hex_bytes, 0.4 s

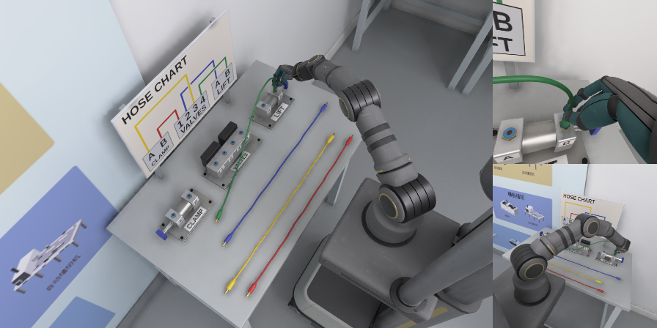R 41 1059 954, -48 86 -14, -30 -2 95, 0, tips 15 36 104, 20 46 105, 0 47 106. Base. Camera 1152, -6 86 50, 100 7 0

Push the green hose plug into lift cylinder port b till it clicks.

84580B787800800800FFF8017CC8218068108127FE81180B800800800
